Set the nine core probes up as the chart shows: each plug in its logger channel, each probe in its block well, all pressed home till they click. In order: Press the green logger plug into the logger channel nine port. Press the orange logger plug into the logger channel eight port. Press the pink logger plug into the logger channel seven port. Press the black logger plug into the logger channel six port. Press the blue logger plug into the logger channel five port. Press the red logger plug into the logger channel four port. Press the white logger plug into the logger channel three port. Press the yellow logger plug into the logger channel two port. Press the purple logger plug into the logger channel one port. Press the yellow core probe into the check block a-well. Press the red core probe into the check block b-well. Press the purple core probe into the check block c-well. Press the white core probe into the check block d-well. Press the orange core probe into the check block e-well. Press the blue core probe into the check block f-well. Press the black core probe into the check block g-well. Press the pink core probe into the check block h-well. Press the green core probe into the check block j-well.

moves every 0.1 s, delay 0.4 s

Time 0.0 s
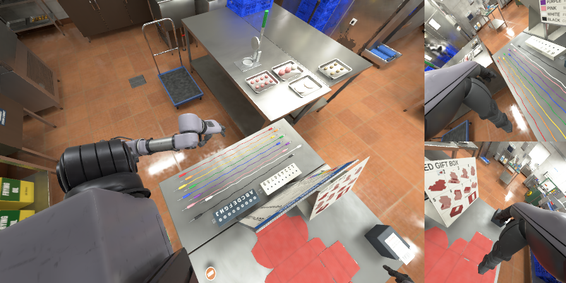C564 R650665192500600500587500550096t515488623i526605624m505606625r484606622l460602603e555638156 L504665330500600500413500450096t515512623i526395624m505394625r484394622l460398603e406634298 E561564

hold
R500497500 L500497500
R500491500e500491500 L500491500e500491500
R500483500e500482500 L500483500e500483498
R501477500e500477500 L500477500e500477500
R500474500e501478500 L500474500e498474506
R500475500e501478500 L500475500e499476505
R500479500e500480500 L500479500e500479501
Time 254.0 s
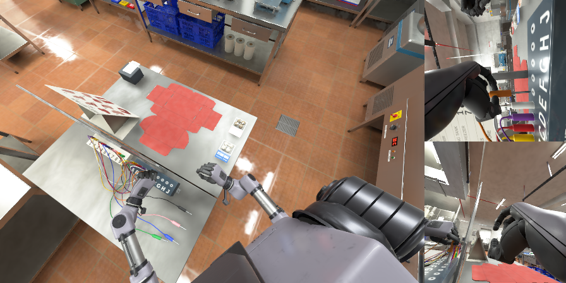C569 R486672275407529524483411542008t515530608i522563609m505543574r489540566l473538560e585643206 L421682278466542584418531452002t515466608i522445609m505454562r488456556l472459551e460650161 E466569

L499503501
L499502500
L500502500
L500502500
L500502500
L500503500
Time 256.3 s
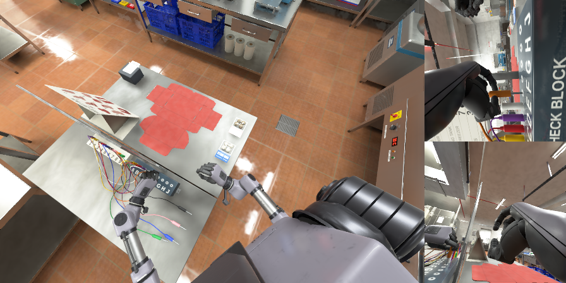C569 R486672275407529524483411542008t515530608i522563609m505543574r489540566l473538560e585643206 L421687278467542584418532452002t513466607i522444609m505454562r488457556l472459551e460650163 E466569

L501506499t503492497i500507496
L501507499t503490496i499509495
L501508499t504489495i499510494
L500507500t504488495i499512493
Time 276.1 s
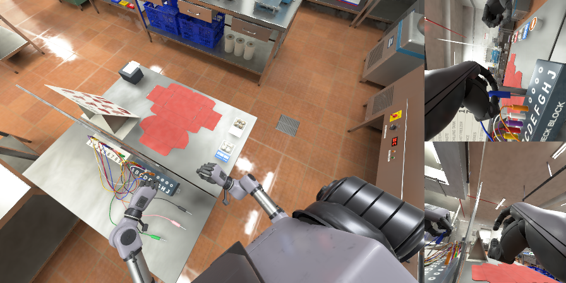C569 R486672275407529524483411542008t515530608i522563609m505543574r489540566l473538560e585642205 L430675263471565570428533439000t512465608i522444609m505455562r488457556l472460551e469647149 E466569

L499510507t507484492i499515490
L500507503t506489495i499511494m500499499r500500499l500499499
L500504500500500500500t506490495
hold
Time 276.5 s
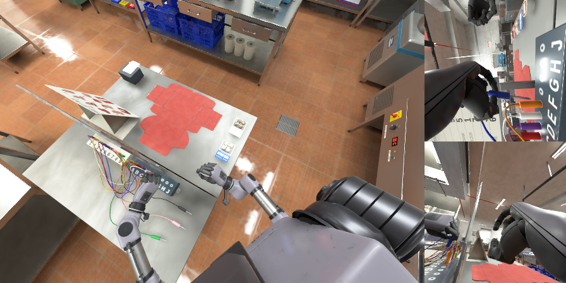C569 R486672275407529524483411542008t515530608i522563609m505543574r489540566l473538560e585642206 L428677273466544583418530451000t511464608i522445609m505455562r488457556l472460551e467649155 E466569

L500501500m500500501r500500501l500500501
hold
L500500500
hold
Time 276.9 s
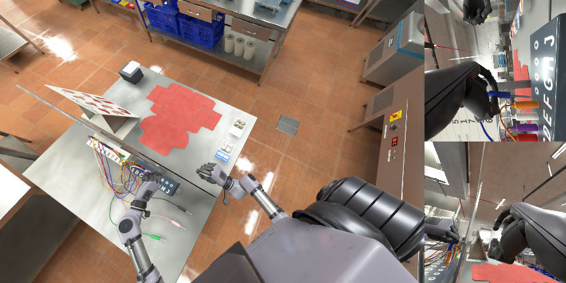C569 R486672275407529524483411542008t515530608i522563609m505543574r489540566l473538560e585642206 L427680274466542584418530452001t512465608i522445610m505454562r488457555l472459550e467650157 E466569

hold
L501501500501500498500
L501503499503500495500
L500503499503500493500
L500503499503500494500
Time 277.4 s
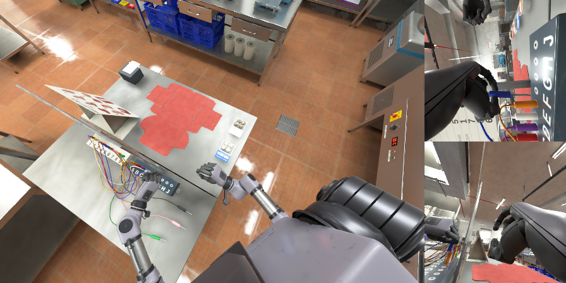C569 R486672275407529524483411542008t515530608i522563609m505543574r489540566l473538560e585643206 L427680274466542584418530452001t513465608i522445610m505454563r488457556l472459551e467650157 E466569

L500503499
L500503499501500499500
L500502500
hold
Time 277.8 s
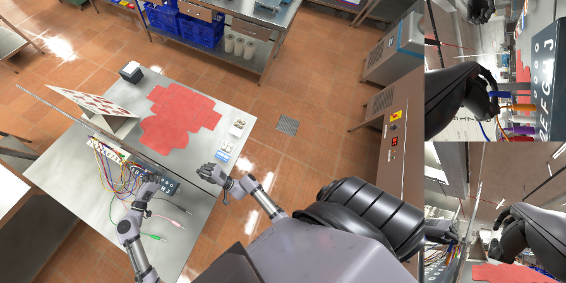C569 R486672275407529524483411542008t515530608i522563609m505543574r489540566l473538560e585642206 L428681274469542585420537453001t513465608i522445610m505454563r488457556l472459551e465649156 E466569

hold
hold
L500501500
L499501500
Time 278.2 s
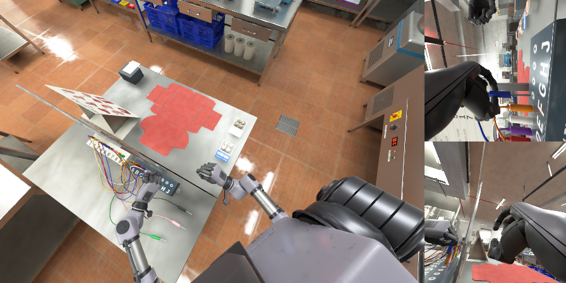C569 R486672275407529524483411542008t515530608i522563609m505543574r489540566l473538560e585643206 L428682274469541586421539453001t513465608i522445610m505454563r488457556l472459551e464649156 E466569

L499502501
hold
L500502500
L500502499
L500503500
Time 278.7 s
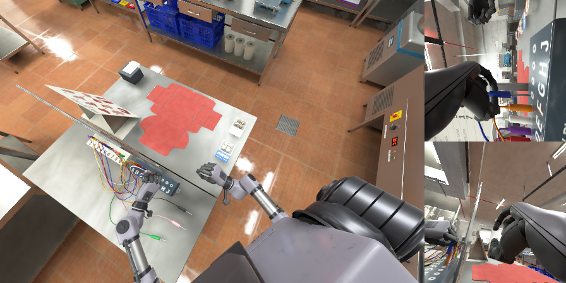C569 R486672275407529524483411542008t515530608i522563609m505543574r489540566l473538560e585643206 L428682274470541586421539453001t513465608i522445610m505454563r488457556l472459551e464649156 E466569

L500503500
L500502500
L500502500
L500503501
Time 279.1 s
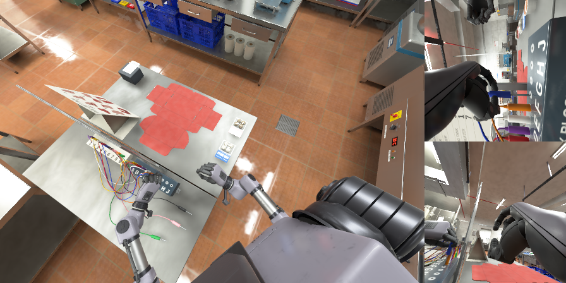C569 R486672275407529524483411542008t515530608i522563609m505543574r489540566l473538560e585643206 L427683274470541586421539453001t513465608i522445610m505454563r488457556l472459551e463649157 E466569

L500504501
L500504500
L500504500
hold
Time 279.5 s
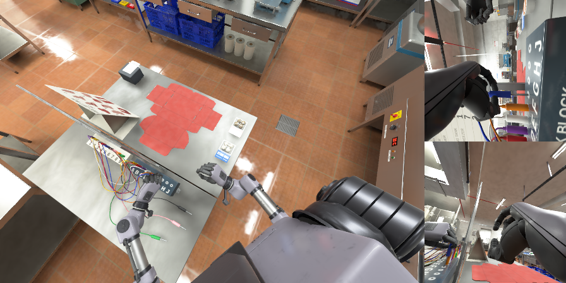C569 R486672275407529524483411542008t515530608i522563609m505543574r489540566l473538560e585643206 L427684274470541586421539453001t513465608i522445610m505454563r488457556l472459551e463649157 E466569

L500501500
hold
hold
L500502500t503489495i499510494
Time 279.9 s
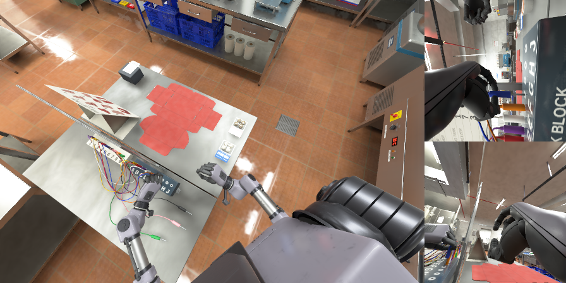C569 R486672275407529524483411542008t515530608i522563609m505543574r489540566l473538560e585643206 L427686274469541586421539453001t513465608i522445610m505454563r488457556l472459551e463649158 E466569

L500504500t503490495i500509494
L501504500t503491496
L501505500t503490496
L500506499t503489495i499510494
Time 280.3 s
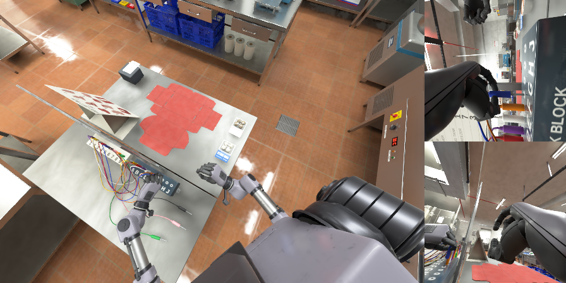C569 R486672275407529524483411542008t515530608i522563609m505543574r489540566l473538560e585643206 L427686274470541586421539453001t513465608i522445610m505454563r488457556l472459551e463649158 E466569

L500507499t504487494i499512493
L500505499t505486493i499513492
L501505499t504488494i499511493
L501506499t505487494i499513492
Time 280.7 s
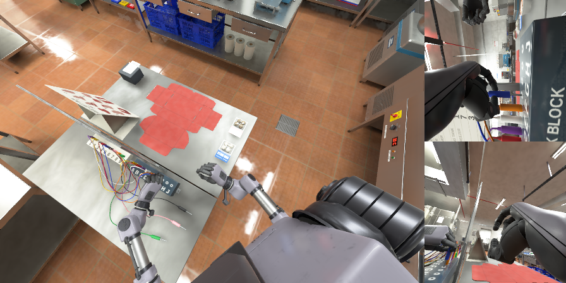C569 R486672275407529524483411542008t515530608i522563609m505543574r489540566l473538560e585643206 L428688274470541586421539453001t512465608i522444609m505454563r488457556l472459551e464650158 E466569

L500507499t505485493i499514491
L500508499t506484492i499515490
L501509499
L501508499
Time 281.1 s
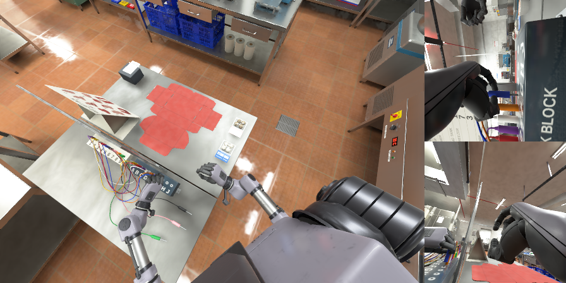C569 R486672275407528524483411542008t515530608i522563609m505543574r489540566l473538560e585643206 L428689274470541586421539453000t512465608i522444609m505454563r488457556l472459551e463650159 E466569

L500507499
L501507499
L501507499
L501507499
